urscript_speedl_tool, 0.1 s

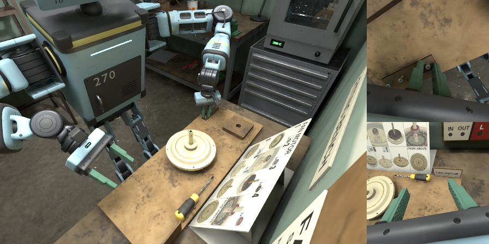R -177 464 292, 77 58 -28, -34 -1 -94, 73. L 97 650 725, -1 100 0, -99 -1 -15, 17. Base. Camera 694, -1 69 72, 100 2 0

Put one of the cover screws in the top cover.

speedl(in_tool([0.000, 0.000, 0.000, 0.00, 0.00, 0.00]), a=5) # right
rq_move(86) # right
speedl(in_tool([0.000, 0.000, 0.000, 0.00, 0.00, 0.00]), a=5) # left
rq_move(255) # left
set_base([0.000, 0.000, 0.00])
